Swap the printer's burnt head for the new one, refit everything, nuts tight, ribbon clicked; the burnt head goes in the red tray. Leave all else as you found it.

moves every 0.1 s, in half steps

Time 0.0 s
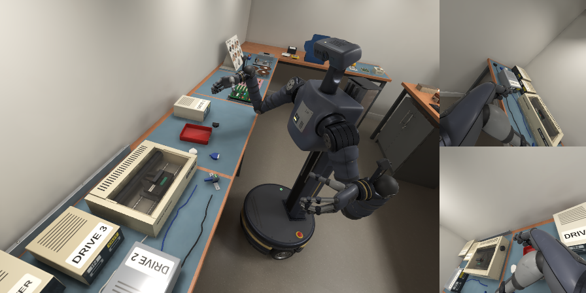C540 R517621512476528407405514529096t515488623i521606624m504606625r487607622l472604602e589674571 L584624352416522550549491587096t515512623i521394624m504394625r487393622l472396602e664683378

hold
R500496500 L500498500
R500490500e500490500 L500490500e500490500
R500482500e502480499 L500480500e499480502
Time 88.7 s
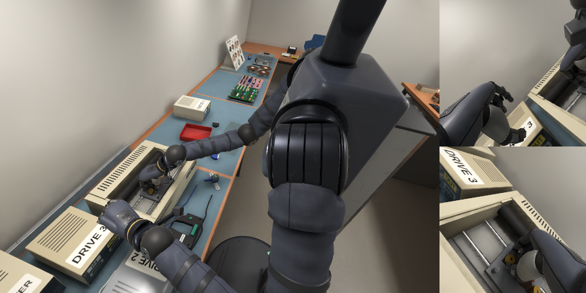C540 R448679382500600500400500500005t512534624i516562626m507545570r490542561l478541556e543627421 L438649332449582525564556448040t515491624i515416626m506456574r490460566l478461560e541621258

Rt501523494i503480493
Ri500480493
Rt505522495i499479493
Rt497503500i504496500
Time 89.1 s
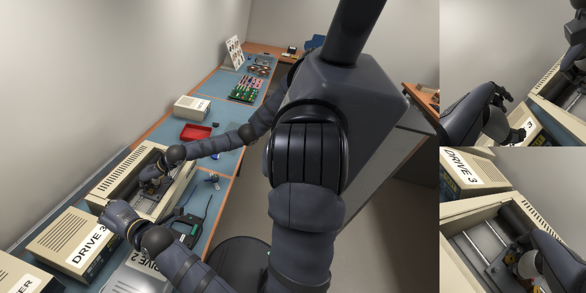C540 R448679382500600500400500500001t507537624i522561626m507545570r490542561l478541556e543627421 L438649332449582525564556448040t515491624i515416626m506456574r490460566l478461560e541621258

Rt495501500i505498499
Rt494499500i505500499
Rt497497500i502502499
Rt504494500i497505500
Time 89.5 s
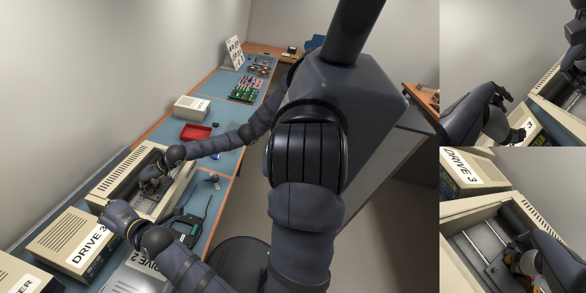C540 R448679382500600500400500501001t500537625i529560625m507545570r490542561l478541556e543627421 L438649332449582525564556448040t515491624i515416626m506456574r490460566l478461560e541621258

Rt511493500i490507500
Rt514493500i487506500
Rt511498499i490501500
Rt506507498i496492499
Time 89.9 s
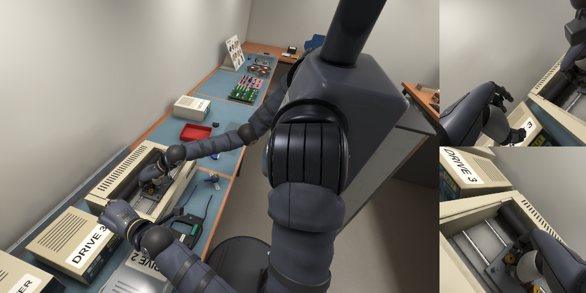C540 R448679382500600500400500500011t512530625i518567625m507545570r490542561l478541556e543627421 L438649332449582525564556448040t515491624i515416626m506456574r490460566l478461560e541621258

Rt503517495i501483496
Rt501521494i503479494
Rt497518494i503480493
Rt498518494i504480493
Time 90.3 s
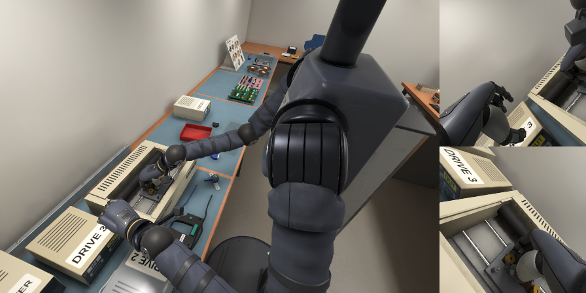C540 R448679382500600500400500500005t515534624i515563625m507545570r490542561l478541556e543627421 L438649332449582525564556448040t515491624i515416626m506456574r490460566l478461560e541621258

Rt498519494
Rt499520494
Rt501521494i503480493
Rt502522494
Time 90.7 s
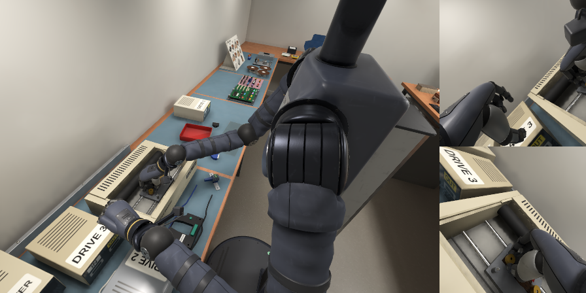C540 R448679382500600500400500500004t510535624i518562626m507545570r490542561l478541556e543627421 L438649332449582525564556448040t515491624i515416626m506456574r490460566l478461560e541621258

Rt503522494i502479492
hold
Rt506522495i500479493
Rt496502500i504497500
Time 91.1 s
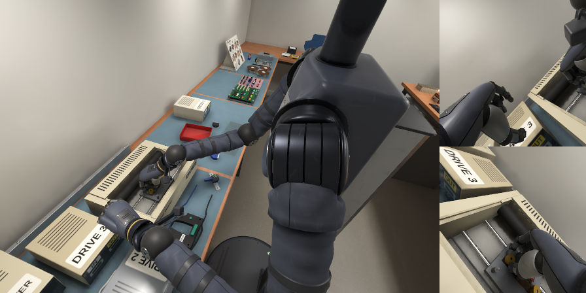C540 R448679382500600500400500501000t506538624i524560626m507545570r490542561l478541556e543627421 L438649332449582525564556448040t515491624i515416626m506456574r490460566l478461560e541621258

Rt494499500i505500500
Rt495497500i502502500
Rt501495500i499504499
Rt508493500i493507500
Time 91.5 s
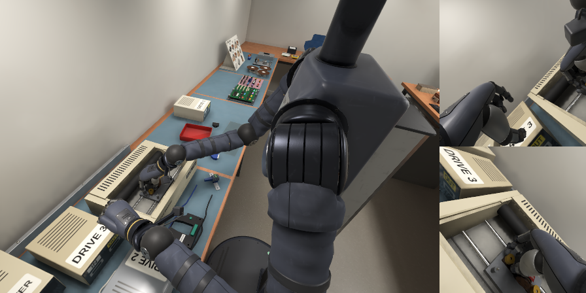C540 R448679382500600500400500500002t500536625i528561626m507545570r490542561l478541556e543627421 L438649332449582525564556448040t515491624i515416626m506456574r490460566l478461560e541621258

Rt514493500i488507500
Rt513495500i488504500
Rt508503499i493496499
Rt503513497i499486497
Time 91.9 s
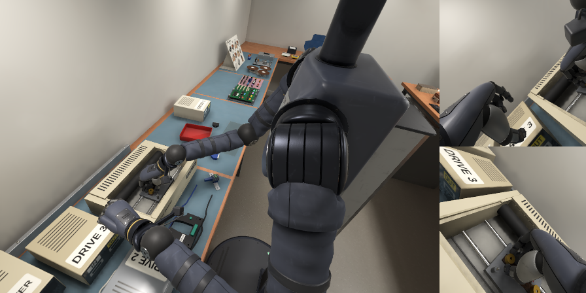C540 R448679382500600500400500500010t515530625i515566625m507545570r490542561l478541556e543627421 L438649332449582525564556448040t515491624i515416626m506456574r490460566l478461560e541621258

Rt502520494i503480495
Rt497519494i503480494
hold
Rt498519494i503480493
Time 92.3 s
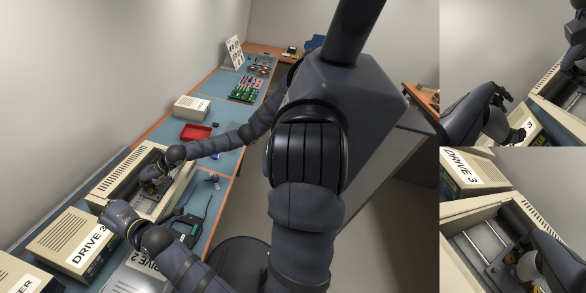C540 R448679382500600500400500500005t514534624i515563625m507545570r490542561l478541556e543627421 L438649332449582525564556448040t515491624i515416626m506456574r490460566l478461560e541621258

Rt499520494i504480493
Rt500521493
Rt500522494i504479493
Rt501522494
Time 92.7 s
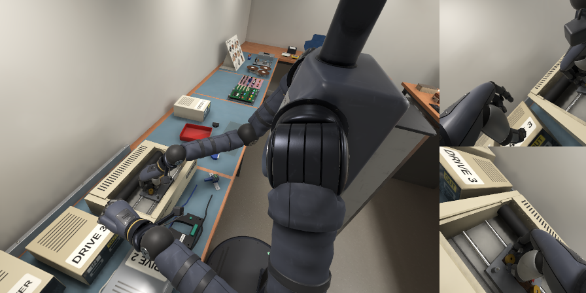C540 R448679382500600500400500500004t511535624i518563626m507545570r490542561l478541556e543627421 L438649332449582525564556448040t515491624i515416626m506456574r490460566l478461560e541621258

Rt503523495i502479493
Ri500479492
Rt497503499i504496499
Rt495500499i504499499
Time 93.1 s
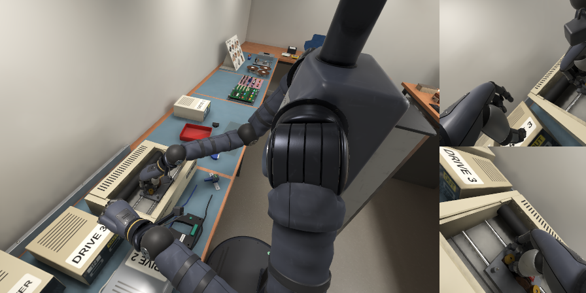C540 R448679382500600500400500501000t505539625i527559626m507545570r490542561l478541556e543627421 L438649332449582525564556448040t515491624i515416626m506456574r490460566l478461560e541621258

Rt495497500i503501500
Rt498496500i500503500
Rt505493500i495506500
Rt511493500i489507500
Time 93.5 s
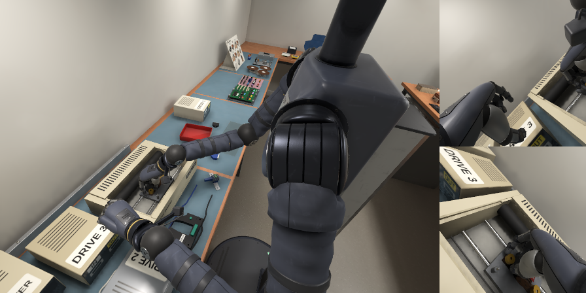C540 R448679382500600500400500500004t502535624i527562626m507545570r490542561l478541556e543627421 L438649332449582525564556448040t515491624i515416626m506456574r490460566l478461560e541621258

Rt514494500i488505500
Rt510499499i491500499
Rt505509498i497490498
Rt502518495i501482495
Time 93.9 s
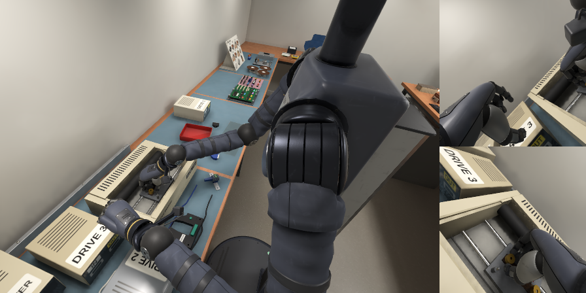C540 R448679382500600500400500500008t515532624i515565625m507545570r490542561l478541556e543627421 L438649332449582525564556448040t515491624i515416626m506456574r490460566l478461560e541621258

Rt501521494i503479494
Rt498519495
Rt498519494i504480493
Rt498520494
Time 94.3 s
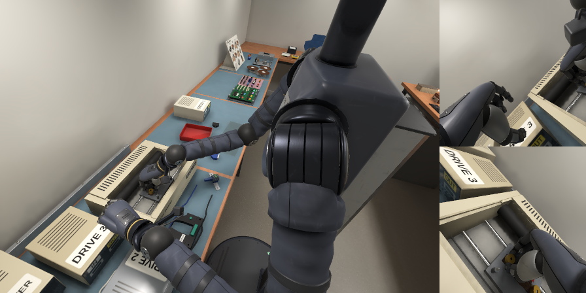C540 R448679382500600500400500500005t513534624i515563625m507545570r490542561l478541556e543627421 L438649332449582525564556448040t515491624i515416626m506456574r490460566l478461560e541621258

Rt499521493
Ri503479492
Rt502522494i503479493
hold
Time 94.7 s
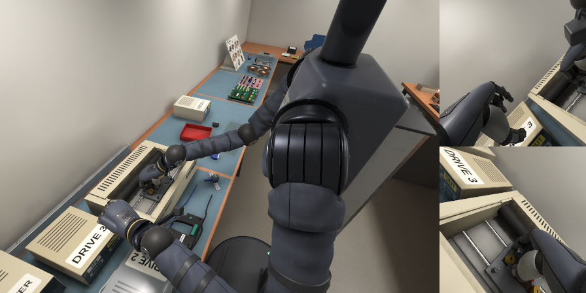C540 R448679382500600500400500500003t509535624i520562626m507545570r490542561l478541556e543627421 L438649332449582525564556448040t515491624i515416626m506456574r490460566l478461560e541621258

Rt504522495i500479493
Rt507521495
Rt507512498i499487496
Rt500503500i502495498
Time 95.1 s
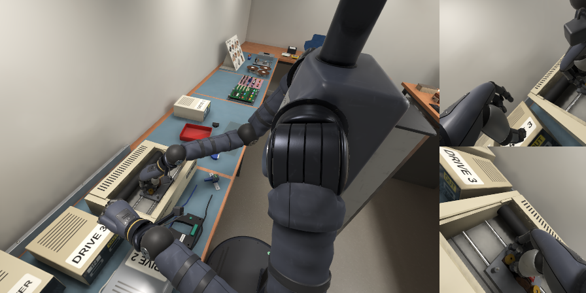C540 R448679382500600500400500500000t504539624i525560626m507545570r490542561l478541556e543627421 L438649332449582525564556448040t515491624i515416626m506456574r490460566l478461560e541621258

Rt496497500i505500499
Rt496496500i502502500
Rt502494500i497506500
Rt508492500i491507500
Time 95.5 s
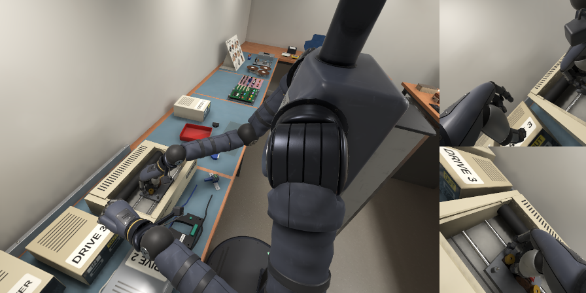C540 R448679382500600500400500500003t501535625i528562626m507545570r490542561l478541556e543627421 L438649332449582525564556448040t515491624i515416626m506456574r490460566l478461560e541621258

Rt512493500i488506500
Rt499501500i501499500
Rt502499500i499499500m500499502r500499501l500500501
Rt505497500i496499500m499499504r500500502l500500502
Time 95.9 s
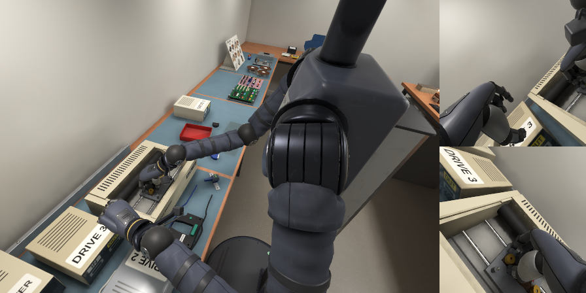C540 R448679382500600500400500500008t507532625i523565626m507544570r490542561l478541556e543627421 L438649332449582525564556448040t515491624i515416626m506456574r490460566l478461560e541621258

hold
Rt505508500i495497500r500499504l501499503
Rt502507500i499495500m500500501
Ri500494500l501499502
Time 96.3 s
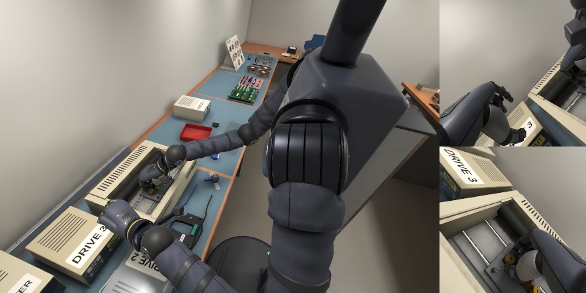C540 R448679382500600500400500500008t515532625i515565626m506543574r490541565l478540558e543627421 L438649332449582525564556448040t515491624i515416626m506456574r490460566l478461560e541621258

Rt500503498i501495498
Rt500509497i501490497m500500498r500500498l500500499
Rt501515495i502486495m500500497r500500497l500500497
Rt501516495i502485495l501500497
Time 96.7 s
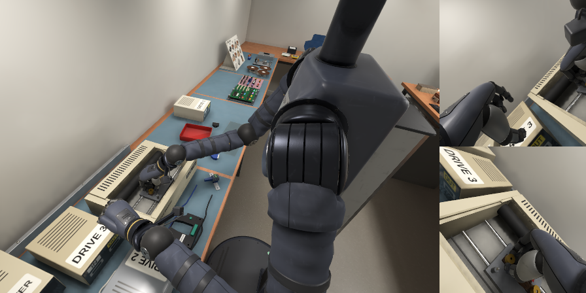C540 R448679382500600500400500500005t515533625i515563625m506544573r490541564l479539558e543627421 L438649332449582525564556448040t515491624i515416626m506456574r490460566l478461560e541621258

R500498500m500500497r500500497
R500494500m500500497r500500497l501501498
R500492500m500500497l500500498
R500494500m500500497r500500497l500500498
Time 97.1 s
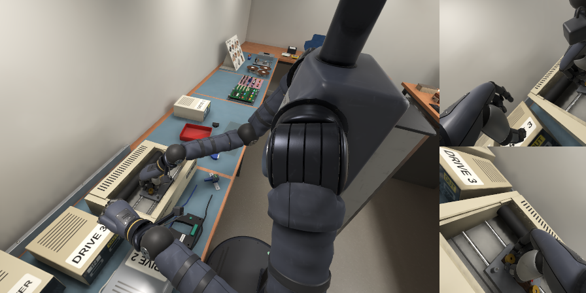C540 R448678382500600500400500500005t515533625i515563625m506544570r490541561l479540556e543627421 L438649332449582525564556448040t515491624i515416626m506456574r490460566l478461560e541621258

Rm500500497l500500498
Rm500500497r500500497l500501498
hold
Rm500500497r499501498l500501498
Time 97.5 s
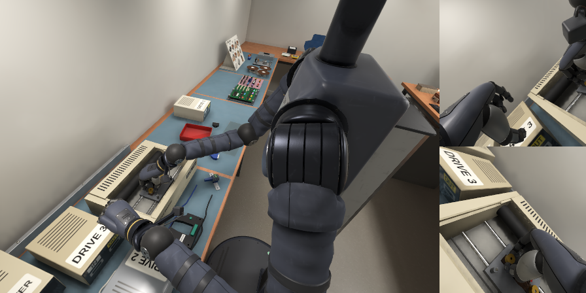C540 R448678382500600500400500500005t515533625i515563625m507544566r491540558l479540553e543627421 L438649332449582525564556448040t515491624i515416626m506456574r490460566l478461560e541621258

R500494500
R500486500
R495472504m500501499r500501499l500501499
R483452507
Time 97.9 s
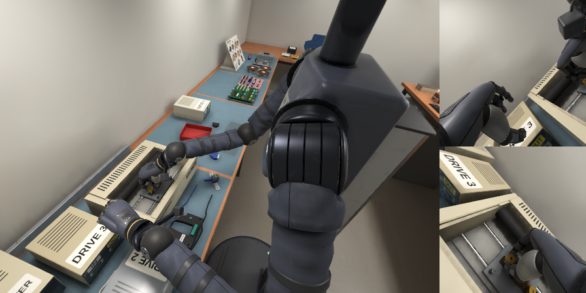C540 R447674382500600500400500500005t515533625i515563625m507544563r490541557l478541552e543627422 L438649332449582525564556448040t515491624i515416626m506456574r490460566l478461560e541621258

R464438511
R443436518
R426448525
R415464529e425446507
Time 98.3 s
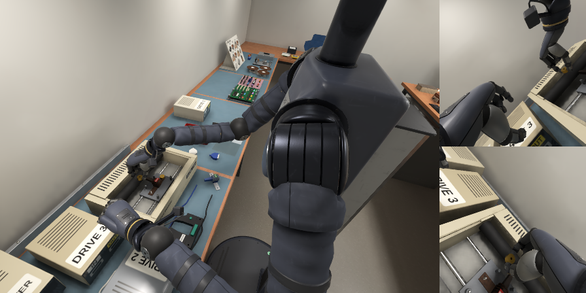C540 R436662386500600500400500500005t515533625i515563625m507545563r490542556l478542551e532621422 L438649332449582525564556448040t515491624i515416626m506456574r490460566l478461560e541621258

R412482527e419432515
R417498528500500500500e426430511
R434512523e441440500
R461518514e464460499
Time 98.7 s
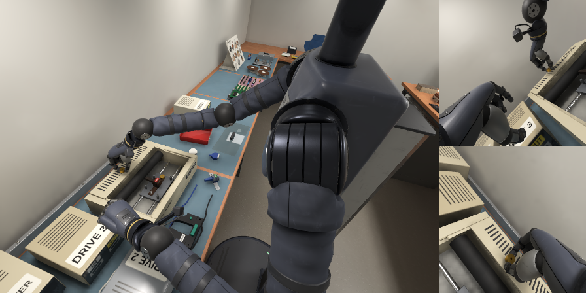C540 R418661392501600500400501500005t515533625i515563625m507545563r490542556l478542551e516606424 L438649332449582525564556448040t515491624i515416626m506456574r490460566l478461560e541622258

R483520507e484478501
R496518501e492490502
R500510500e497496503
Re501500502
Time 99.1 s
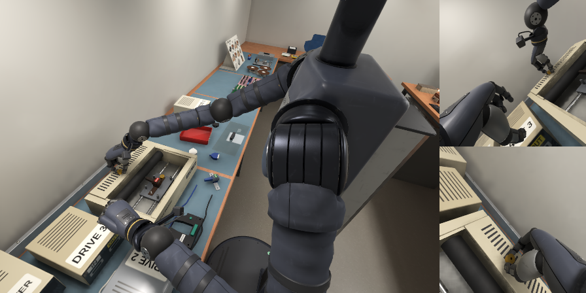C540 R416664393500600500400500500005t515533625i515563625m507545563r490542556l478542551e513603424 L438649332449582525564556448040t515491624i515416626m506456574r490460566l478461560e541622258

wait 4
R502502499
hold
hold
Rt500512496i502488496r500501499
Rt500505499i501495499r500501500
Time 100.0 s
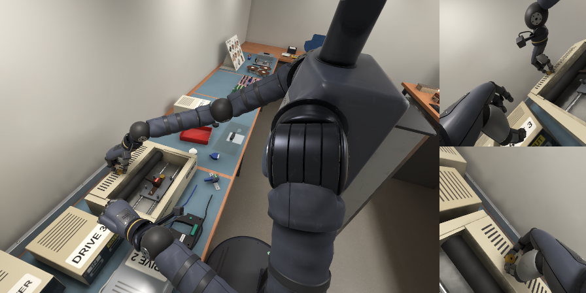C540 R416664393500600500400500500005t515534624i515563625m507545563r490542556l478542551e514603424 L438649332449582525564556448040t515491624i515416626m506456574r490460566l478461560e541622258

Rt500499500i500501500r500499500e497494503
Rt500498500i500502500r500499500
Rt500497500i500503500
Rt500496500i500504500
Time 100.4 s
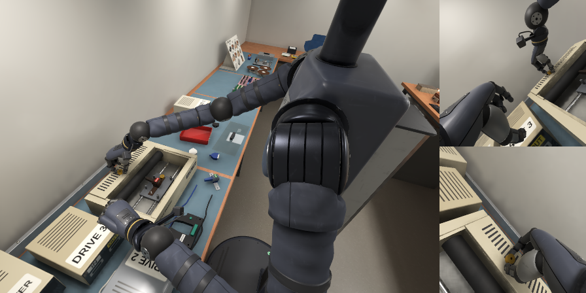C540 R416664393500600500400500500008t515532624i515565625m507545563r490542556l478542551e513602424 L438649332449582525564556448040t515491624i515416626m506456574r490460566l478461560e541621258

Rt500489500i500509500m500501503r500499504l500499501
Rt501488500i500509500m500500506l501498505
Rt501489500i500509500r500499507l500498504
Rm500500506l501498504
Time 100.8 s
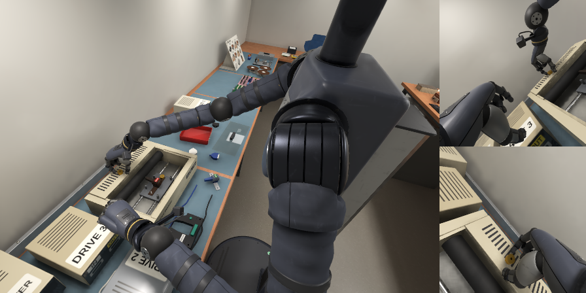C540 R416664393500600500400500500023t515521624i515573625m507545568r490540561l478540555e513602424 L438649332449582525564556448040t515491624i515416626m506456574r490460566l478461560e541621258

Rt500499500m500499505r500499503l501498503
Rt499503500i499502500m500499504r500500502l501499503
Rm500499503r500500502
Ri499500500
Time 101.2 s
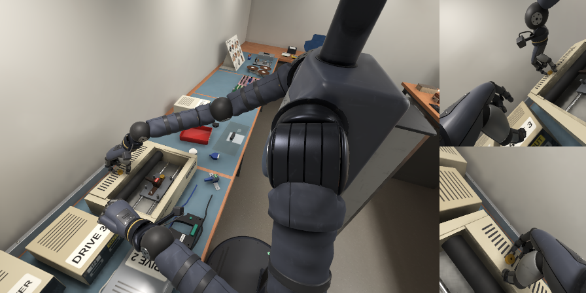C540 R416664393500600500400500500024t515521624i515575625m507544573r490540564l479538558e513602425 L438649332449582525564556448040t515491624i515416626m506456574r490460566l478461560e541621258

Rt500502500r500500502l500501502
hold
R501490502t500507499i501494500m500500499r500500499l500501500e498494513
R508478504500502500500t501512497i502488498m500500497r500500497l500500497e498490528
R535470510500508500500t501514497i502486498l501500497e518504551
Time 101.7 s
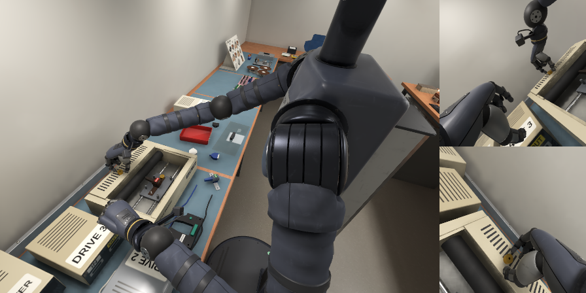C540 R416662393500600500400500501015t515527624i515570625m507544573r490540565l479539559e513601428 L438649332449582525564556448040t515491624i515416626m506456574r490460566l478461560e541622258

R568470516500514500500t500495501i500501501m499500501r500500501l500500501
R598486524500528500500l500500502
R614506529500542500500
R614524529499554498500m500500501l500500501
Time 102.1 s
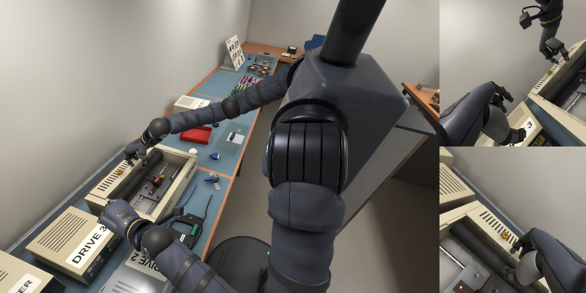C540 R436659398499600500402499521018t515524624i516570626m506544574r490540566l479539559e526610441 L438649332449582525564556448040t515491624i515416626m506456574r490460566l478461560e541621258

R605534526499562498500
R579546519499554498500e548538493
R552554513501538497500
R525546507501520497500
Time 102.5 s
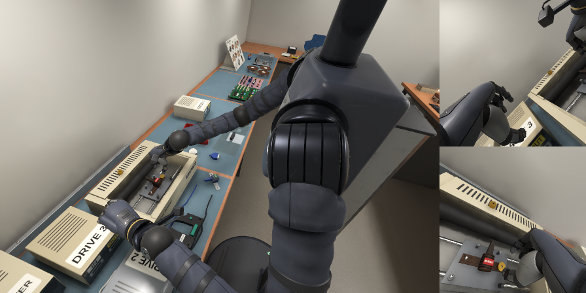C540 R453667402500600499416500554020t515522625i516571626m506544574r490540566l479539560e537618440 L438649332449582525564556448040t515491624i515416626m506456574r490460566l478461560e541621258

R509532501500508500500
R502516499
hold
hold
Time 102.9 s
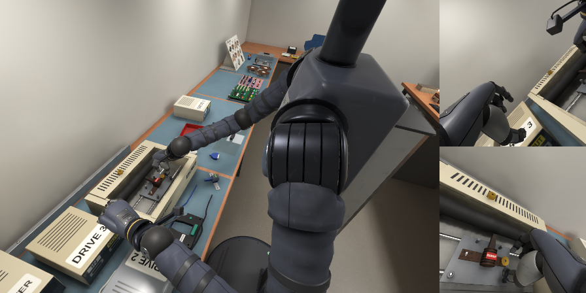C540 R455673403500600500420500559020t515522625i516571626m506544574r490540566l479539560e539620439 L438649332449582525564556448040t515491624i515416626m506456574r490460566l478461560e541621258

hold
hold
hold
R498498501
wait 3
R500508500
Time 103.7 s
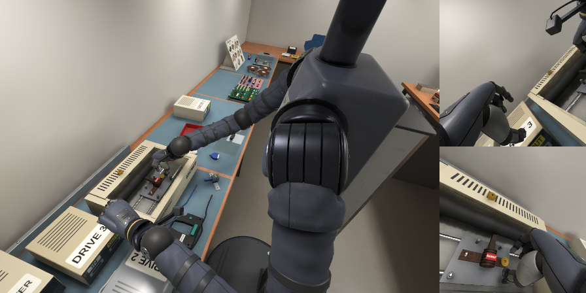C540 R454672403500600500419500559020t515522625i516571626m506544574r490540566l479539560e539620439 L438649332449582525564556448040t515491624i515416626m506456574r490460566l478461560e541621258

R500516500
R502522499
R500522500
R500522500
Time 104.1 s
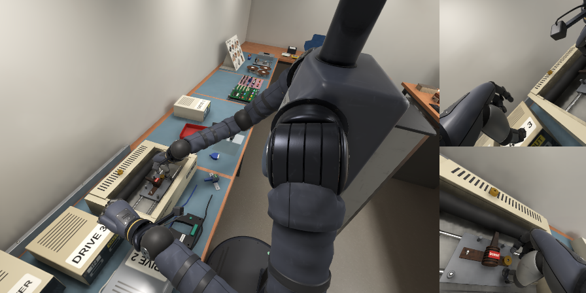C540 R455676403500600500419500559020t515522625i516571626m506544574r490540566l479539560e539620438 L438649332449582525564556448040t515491624i515416626m506456574r490460566l478461560e541621258

R502516499
R502510499
hold
R500500500
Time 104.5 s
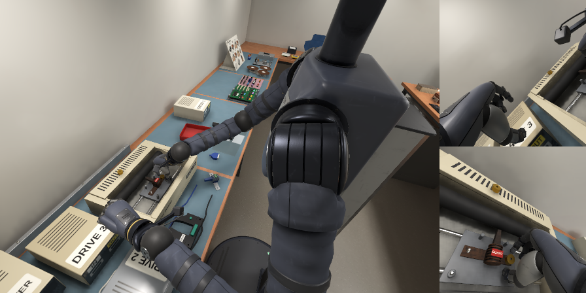C540 R455679403500600500419500559020t515522625i516571626m506544574r490540566l479539560e539621437 L438649332449582525564556448040t515491624i515416626m506456574r490460566l478461560e541621258

hold
Rt500506500i499495500
Ri499494500
Rt500506500i500493500
Rt500505500i501493500
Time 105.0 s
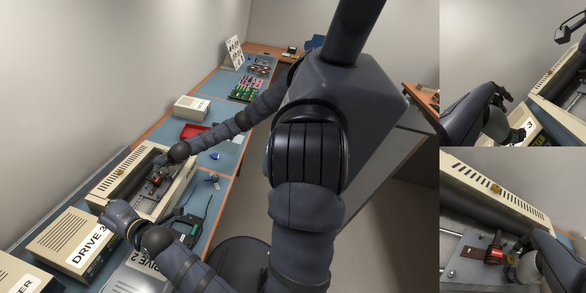C540 R455679403500600500419500559011t515528625i515565626m506544574r490540566l479539560e539621437 L438649332449582525564556448040t515491624i515416626m506456574r490460566l478461560e541621258

Rt500505500i501493500
Rt500504500i500498500
Rt500505500i500499499
Rt500505498i501491497
Rt501510497i502485496m500500497r500500498l500500498
Rt501513495i503481494r500500497l501500497
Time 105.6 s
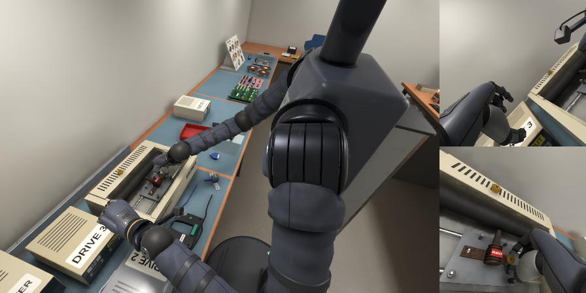C540 R454679403500600500419500559006t515532624i515562626m506544574r490540565l479539559e539621437 L438649332449582525564556448040t515491624i515416626m506456574r490460566l478461560e541621258

Rm500500497
Rt501514495m500500497r500500497l501501497
Rt501514496m500500497r500500497
Rm500500497l500500498
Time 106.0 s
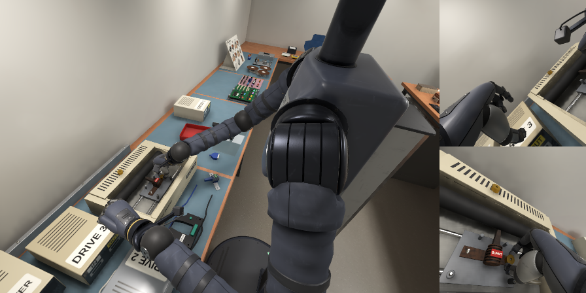C540 R454679403500600500420500559005t515532624i516561626m506544570r490540562l479540555e539621437 L438649332449582525564556448040t515491624i515416626m506456574r490460566l478461560e541621258

Rm500500497r500500497l500500498
hold
Rm500500497r500501497l500501498
hold
Rm500500497l500501498
Rr499501499
hold
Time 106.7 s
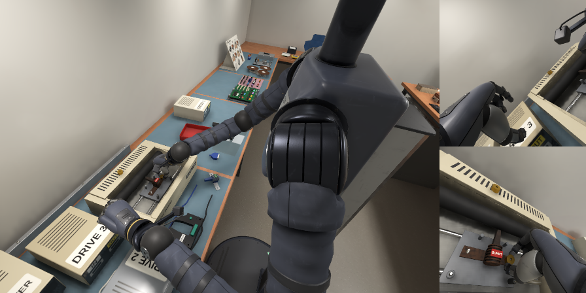C540 R454679403500600500420500559006t515532624i516561626m506545563r490541557l478542551e539621437 L438649332449582525564556448040t515491624i515416626m506456574r490460566l478461560e541621258

Rm500501499r499501499l500501499
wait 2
Rt501508498i501493498m500499502r500499501l500499501
Rt500496500i500504500m500499503r500499503l500499502
Rt500495500i500505500m500499503l501499503
Rm500500503r500500503
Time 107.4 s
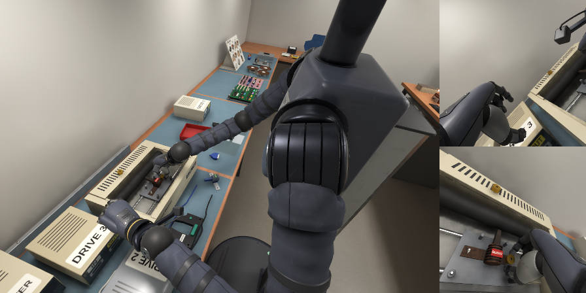C540 R455679403500600500419500559011t515529624i516565626m506544566r490541559l478541553e539621437 L438649332449582525564556448040t515491624i515416626m506456574r490460566l478461560e541621258

Rt501498500i499501500r500500502
Rm500500502r500500502l500500501
Rt501501500i499498500l500500501
Rt501507499i501493499m500500502
Rt501514497i502485497r500500501l501500501
Rt501518495i503481495
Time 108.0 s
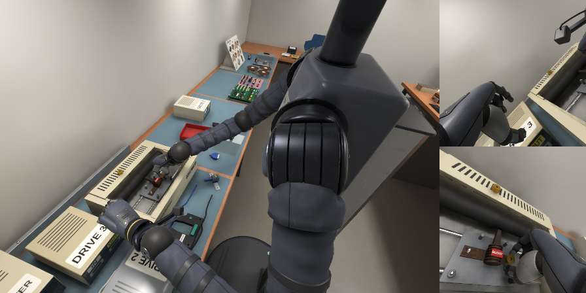C540 R455679403500600500419500559006t517532624i515563626m507544569r490541561l478541555e539621437 L438649332449582525564556448040t515491624i515416626m506456574r490460566l478461560e541621258

Rt497515496i503482495r500500501
Rt497515496
Rt497516495i504482494m500500501
Rt498517495r500500501l500500501
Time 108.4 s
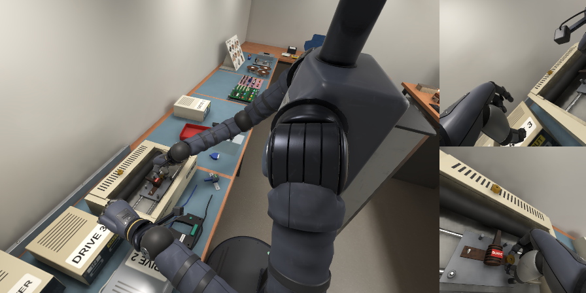C540 R454679403500600500419500559005t514533624i517562626m506544570r490541562l479541556e539621437 L438649332449582525564556448040t515491624i515416626m506456574r490460566l478461560e541621258

Rt499518495
Ri502481493
Rt501519496i501481494
Rt503519496
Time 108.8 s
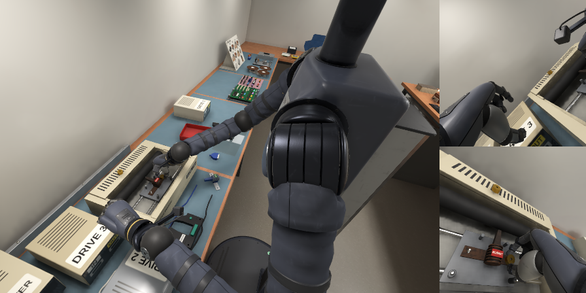C540 R455679403500600500419500559002t508535624i523559626m506544570r490541563l479541557e539621437 L438649332449582525564556448040t515491624i515416626m506456574r490460566l478461560e541621258

Ri498482494
Rt497501500i503497499
Rt495499500i505500499
Rt496498500i504502500
